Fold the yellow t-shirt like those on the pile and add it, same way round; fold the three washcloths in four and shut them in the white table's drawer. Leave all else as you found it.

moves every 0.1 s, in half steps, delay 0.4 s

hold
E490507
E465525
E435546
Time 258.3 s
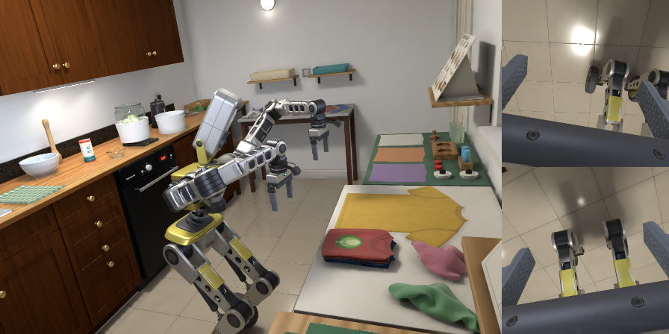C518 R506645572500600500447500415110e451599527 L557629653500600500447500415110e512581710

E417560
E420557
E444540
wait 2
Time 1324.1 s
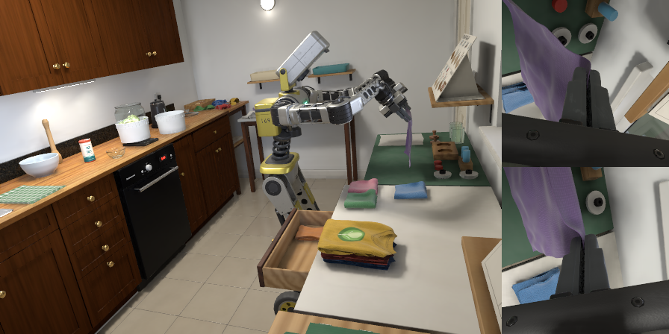C518 R658605661567574503572436472002e572574607 L677605709546574451572436472001e620594793

R528520487495502491500 L529520491497500490500
R526518488497500490500 L527518494497498490500
R522516489498500492500 L524516495497498490500
R518514490496502493500 L520516496498500492500
R516512491496502495500 L518514497498500494500
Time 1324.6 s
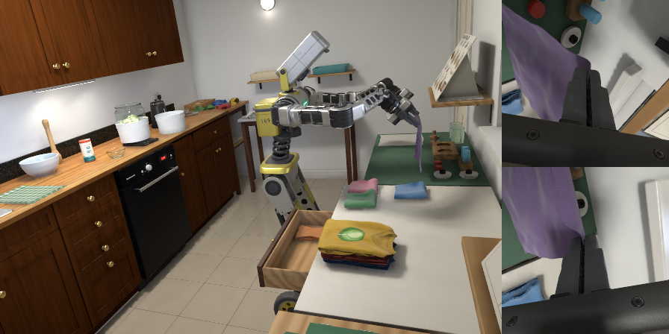C518 R667611657574567498564428475002e573579608 L685611705553567448565428475001e619599791

R514512491497502497500 L516510497498498494500
R512510492499502496500 L514508498
R510508493499500496500 L512508498499500496500e502498499
R506504494
R503500495498502499500 L503500503
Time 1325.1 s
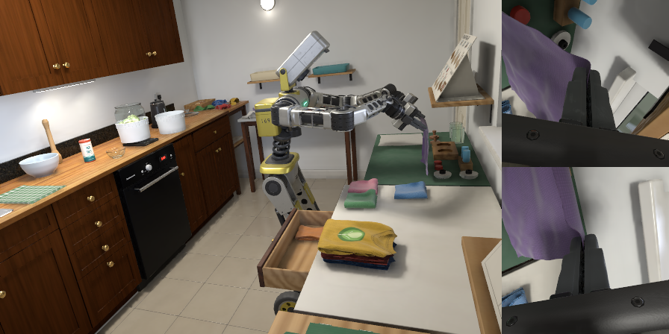C518 R672615655578562496560423477002e574582610 L691615703558562446560424477001e619602789

R499498498
hold
hold
hold
hold
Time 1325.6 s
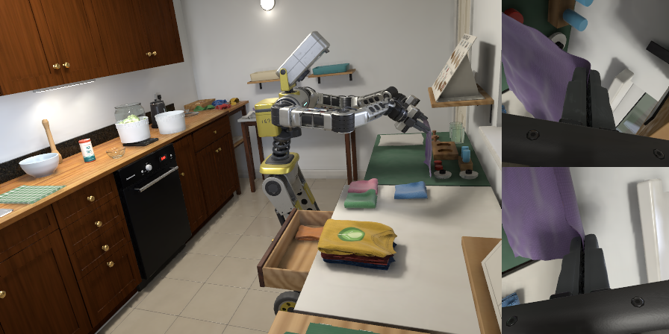C518 R675617654580560496557421478002e575584610 L694617702559559445558421478001e619602789

hold
hold
hold
hold
hold
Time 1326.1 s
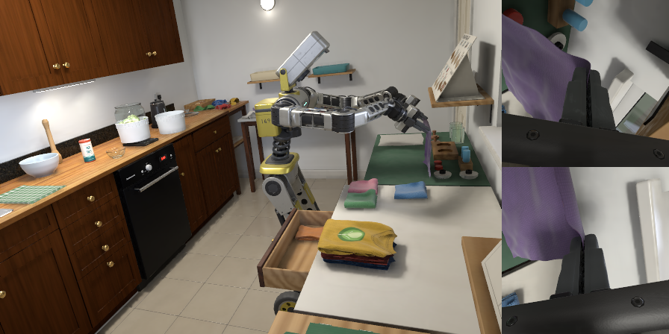C518 R675617654580559495557421478002e575584611 L694617702559559445558421478001e619602789

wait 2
R499506496 L501506504
R499514496e500500500 L501512504
R499518498 L502516506
R499516498 L502516508502498499500
R498516499501502502500 L500516506
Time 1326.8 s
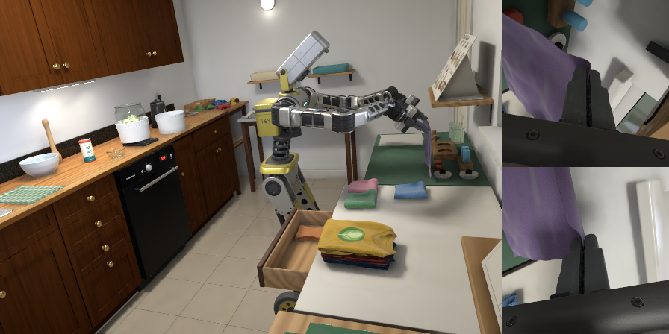C518 R675617654580559495557421478002e575584611 L694617702559559445558421478001e619602789

R495514497 L497514505
R487512500 L490512509
R478510503501502502500 L481510512501498502500
R471510507 L471510515
R467512508501502502500 L467512516502500501500
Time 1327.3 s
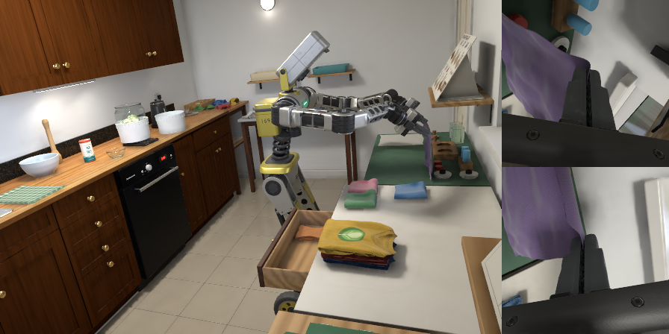C518 R675621654580560495557421478002e575585611 L694621703560559446557421477001e618604789

R465514509499502504500 L467514516503500503500
R467514508 L469514516
R465516509499502504500 L467514516501498504500
R465516509 L467516516
R465518509499504504500 L467516516
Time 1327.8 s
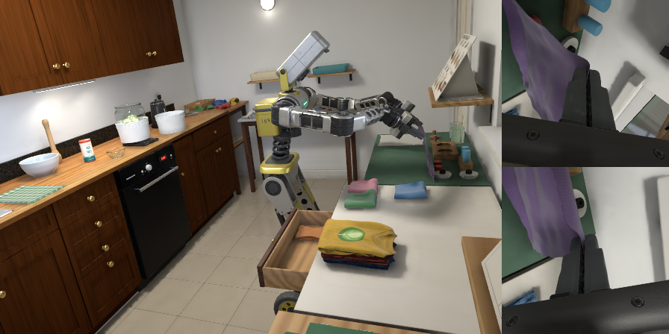C518 R670624656580560496558422477002e573587609 L689624705559560446558422478001e616606794

R465520509 L467518516503500503500
R467518508499502502500e494504495 L467520516
R469520507499502504500e494502494 L469520514
R471520507e498504499 L473518515501498502500
R473520506 L477518513501498504500
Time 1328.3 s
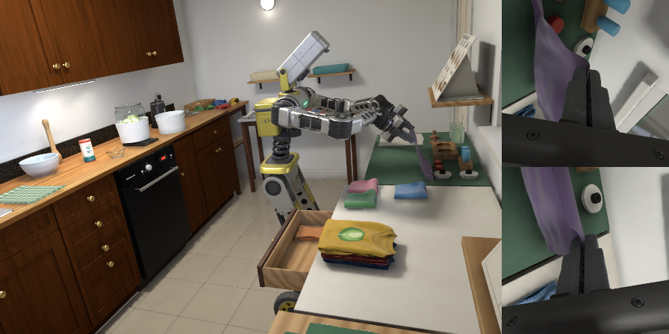C518 R660629660577563495561424476002e571590607 L679629709558562446560423477001e612608800

R474518504499502502500 L478518511e490496516
R476518503 L478516511
R480516504499502502500 L483514512
R484514503 L485516511502500501500
R486512502501502502500 L486514509
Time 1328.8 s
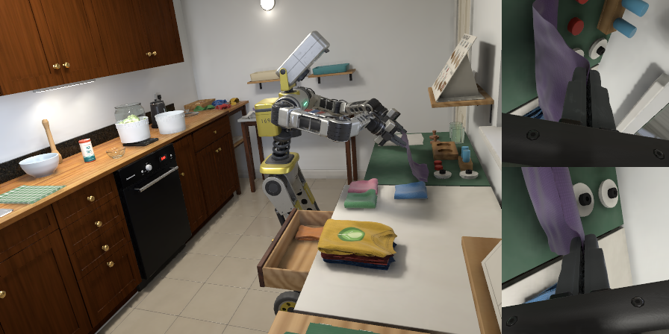C518 R652634663576565495562425476002e570591607 L671634712556564447562425476001e608609805

R485512500 L488512508501498502500
R487510500499502502500 L490510507501498502500
R489510499 L492508507
L495506506
R495502497
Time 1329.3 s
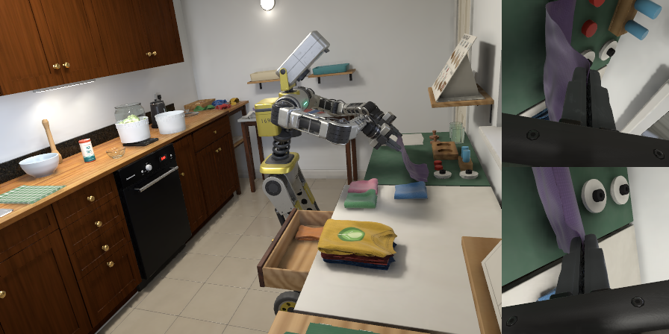C518 R647638665575566495563426476002e569594607 L666638714555564447563426475001e605609808

hold
hold
hold
hold
hold
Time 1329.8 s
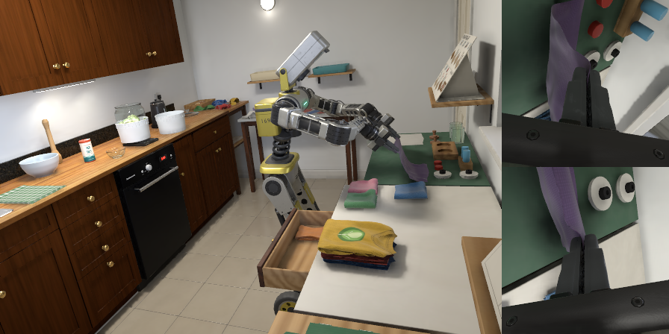C518 R645640666575566494563427476002e569595607 L664640714555565447563427476001e604610809

R493506498501502502500 L495504506
R487512500 L490510509502498501500
R485514500499502502500 L486514510
R484516501499504502500 L485516511503498503500
R480520504499504504500 L483520512
R478524505 L481522512501500504500
R476526505499502504500 L477524513
R472528504499502504500 L475530514503498503500
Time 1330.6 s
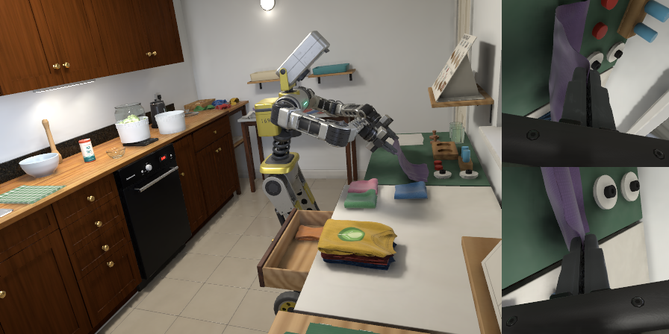C518 R643642666574567494564427475002e568596607 L662642715555565448564427475001e603610810

R468534506499504504500 L473534515503498503500
R468538506499504504500 L471536515503498503500
R469538507498502507500 L470538518504498505500
R469538507 L470538518
R467540508499504504500 L471538515503498503500e486502510
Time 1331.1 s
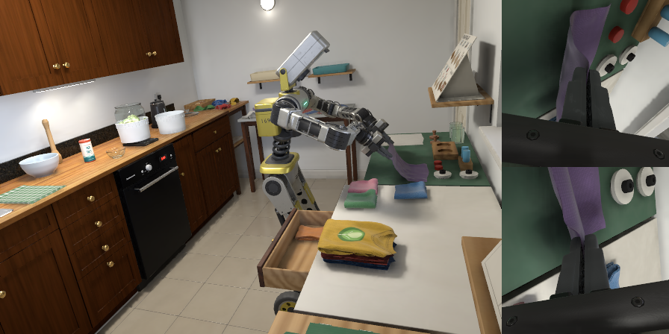C518 R638648669572569494566429474002e568600607 L657648718553567448566429475001e600611813

R469540507499504504500e499518509 L473538515503496503500
R473538506499502504500 L476538516505496503500
R476536503499502504500 L479536513505498503500
R480534502497504505500 L483532512
R484530501 L485530511502498501500
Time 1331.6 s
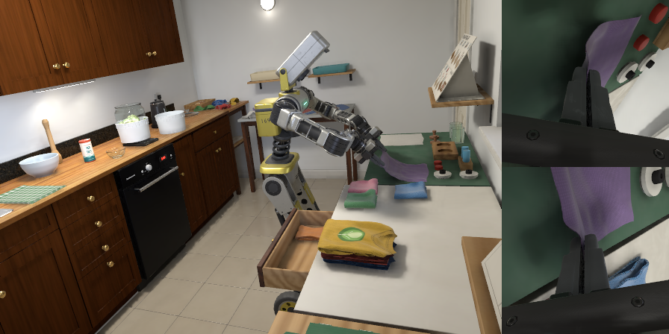C518 R630658672569572493568432473002e566606609 L648658721550570449568432474001e595613816

R485526500 L488526510502496501500
R487522500499502502500 L490522509
R489520499 L492520509504498501500
R491516499499502502500 L494516508504498501500
R493510496 L497510505
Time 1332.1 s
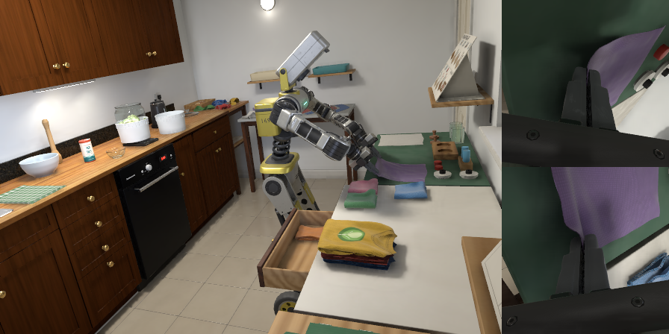C518 R624667674567574492570434473002e566611611 L643667723550572451570433473001e591615817

R496506495499502502500
hold
hold
hold
R502496493498502501514 L506496505502498501514
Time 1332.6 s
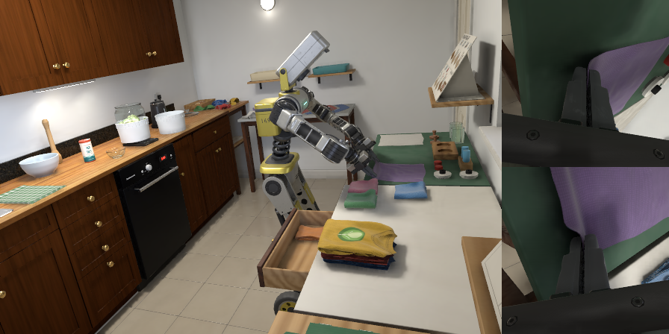C518 R622672675567574492570434472002e565613613 L641672724550573453570434473001e590617817

R506492492498502501522 L509492501502498501522
R503492495 L505492503
R496494499 L496494501500500500500
R487494504 L487494506
R477494507 L478496511
R471496509 L472496513
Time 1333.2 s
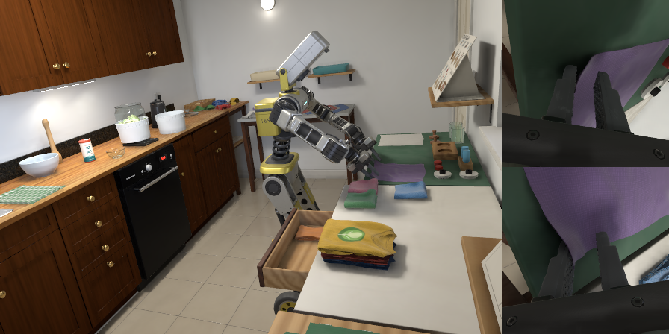C518 R622671674567574491570434473023e565613612 L641671724550573454571435473019e591617816

R469494509e500502500 L471492513
R469486507e502498499 L472484513
R471472509 L473474515
R473456508 L474456512
R479440506 L480442508e504460520
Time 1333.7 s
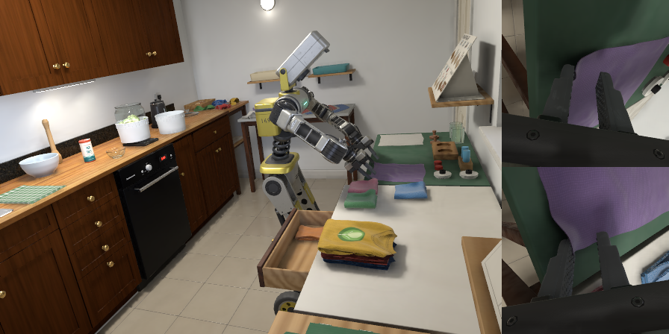C518 R618670675566575491570434472024e564613612 L637670726550573454571435473023e588615819

R490434503 L491434505
R498438501 L498438501
R501462502 L499462498
R501488502 L499486498
R502498499
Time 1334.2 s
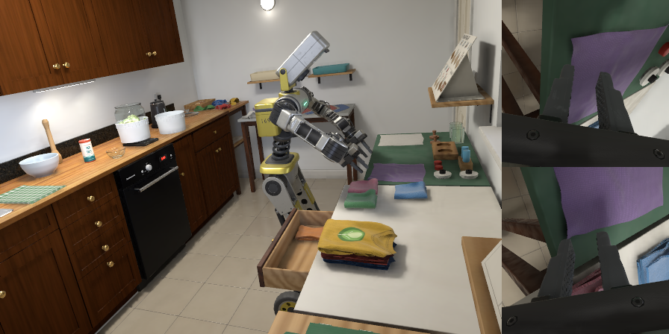C518 R610660677566575491570434472024e565611611 L630660730550573454571435473023e587608824

hold
R500500500501502502500
R501498498502504501500
R504494493505508503500
R505492490506510505500
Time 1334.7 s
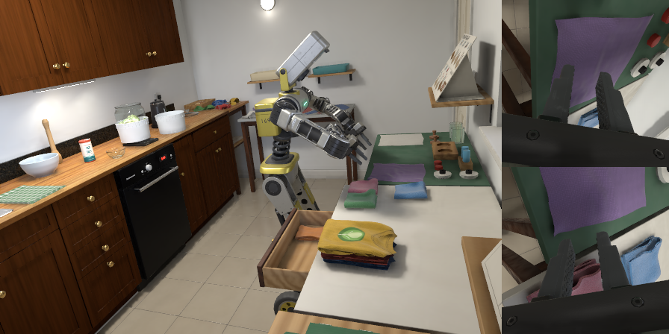C518 R610651678566575490570434472024e567608611 L630651730550574454571435473023e588604825

R505492490506512505500
R507492488507512502500
R507494488507512504500
R506492486507514504500
R508492485508516506500
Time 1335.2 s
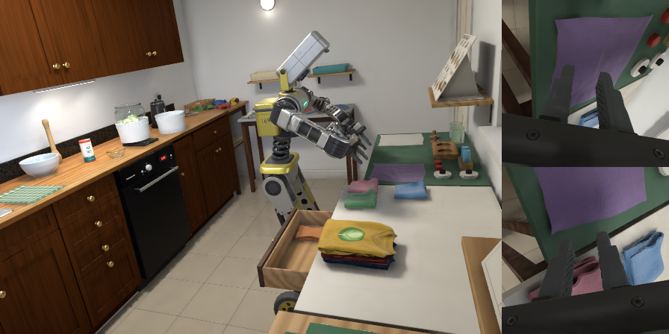C518 R611650676564576489570437467024e566608610 L630651730550573454571435473023e588604825

R509492483510516505500
R511492480510516505510e495490491
R510492478511518507500e495490491
R512492478512520507500e493494492
R513494475512522507500
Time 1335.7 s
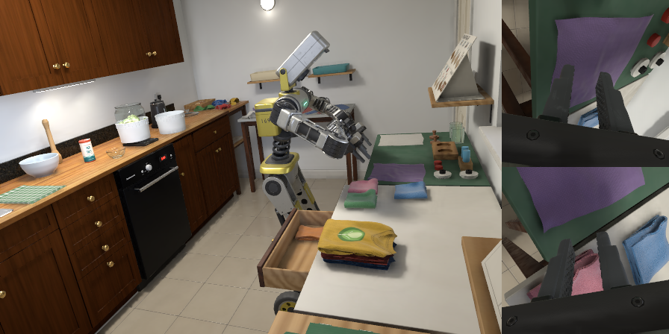C518 R612648673560579487568442455024e565607609 L630651730550573454571435473023e588604825

R514494471513524509500
R515494468513526509500
R517496466515526508508
R518498463516526510500
R517498461516528510500
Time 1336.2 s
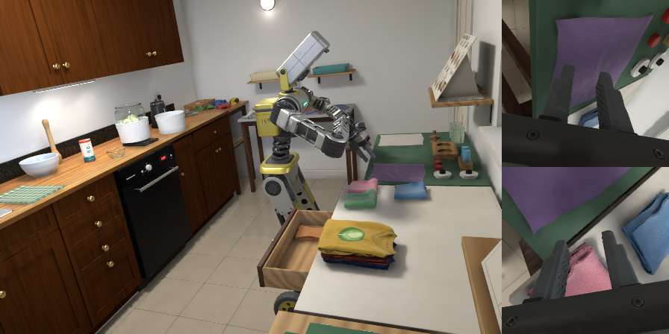C518 R616646667552585486561452436034e563606606 L630651730550573454571435473023e588604825

R519498461516528510500
R519500461517528509500
R521502458517530509500
R520504456516530510508
R521506454516528510500
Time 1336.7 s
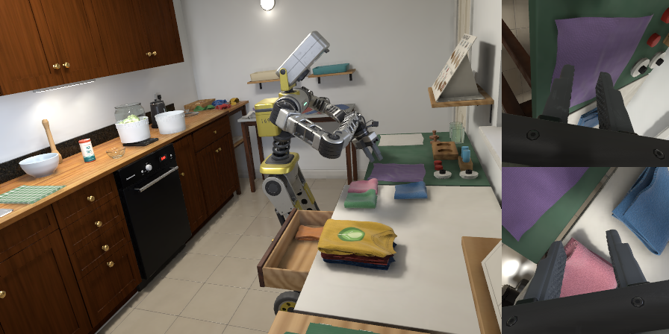C518 R620645657540591487545468417042e560605603 L630651730550573454571435473023e588604825

R521510454515528508500
R521512454515526508500
R521514454515526508500
R521516454515526508500
R519518454513524509500
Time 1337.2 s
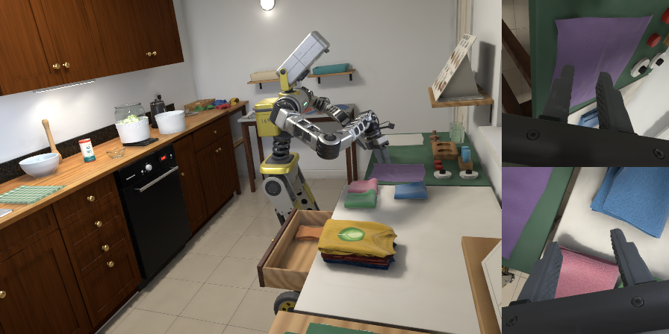C518 R625646646530595492525484405050e557604601 L630651730550573454571435473023e588604825

R520518456513522509500
R519518461512520507500
R518518463510520505500
R516518464508518506509
R517516466508516506500
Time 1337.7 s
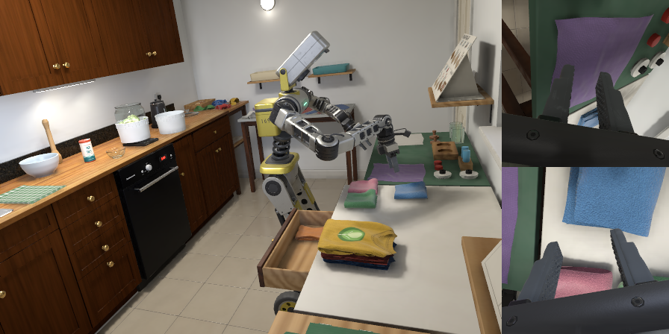C518 R631649634521598499501499400050e556605601 L630651730550573454571435473023e588604825

R515514468507516504500
R514514471507514504500
R513514473507512504500
R511514476507512504500
R511514476505512503503
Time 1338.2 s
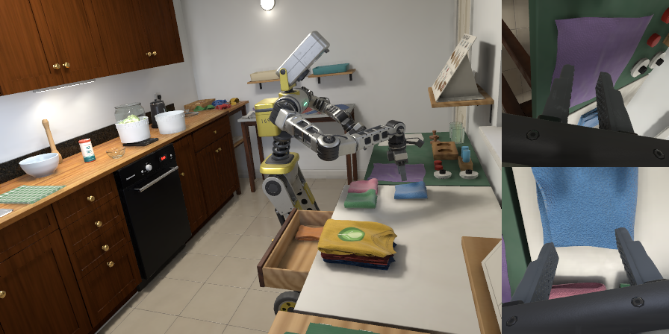C518 R636655622514599507481510402059e558606602 L630651730550573454571435473023e588604825

R510512478505510503500
R509510481505510503500
R507506488
R503502495
R500500500500500500500
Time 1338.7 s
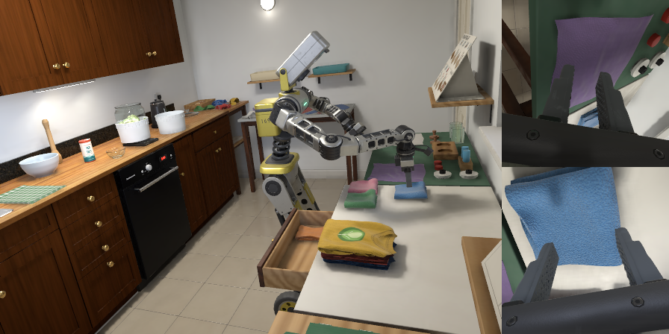C518 R639658615512599512469515406059e561606604 L630651730550573454571435473023e588604825

hold
hold
hold
R497518497
R494536495e496508501
R494544495500498500500e496508501
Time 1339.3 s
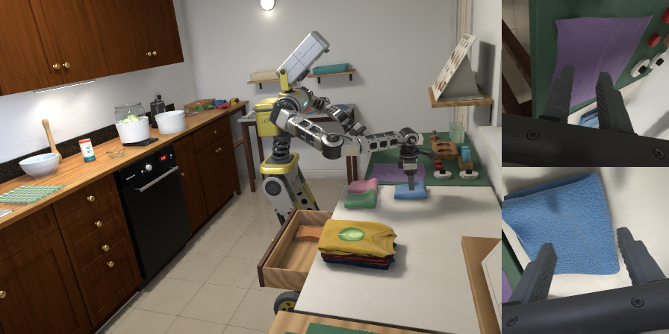C518 R640660612511598514464517408062e562606606 L630651730550573454571435473023e588604825

R496538495
R497524497
hold
hold
hold
